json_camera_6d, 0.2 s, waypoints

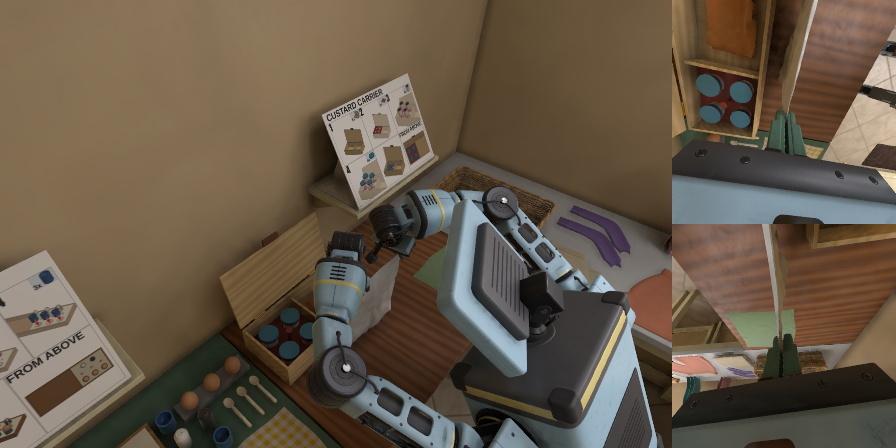R 194 91 1269, 33 45 83, -81 -32 49, 2. L 29 212 1132, 1 77 64, 75 42 -52, 2. Base. Camera 1141, 0 -76 -65
{"right": {"position": [0.194, 0.091, 1.269], "rotation": [-0.485, 0.833, -0.265, -0.811, -0.316, 0.492], "gripper": 0.002}, "left": {"position": [0.029, 0.212, 1.132], "rotation": [0.665, -0.483, 0.569, 0.746, 0.418, -0.518], "gripper": 0.002}, "base": [0.000, 0.000, 0.000]}

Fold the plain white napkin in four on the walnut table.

{"right": {"position": [0.203, 0.100, 1.266], "rotation": [-0.481, 0.834, -0.270, -0.810, -0.305, 0.501], "gripper": 0.000}, "left": {"position": [0.039, 0.221, 1.130], "rotation": [0.664, -0.484, 0.569, 0.747, 0.405, -0.528], "gripper": 0.000}, "base": [0.000, 0.000, 0.000]}
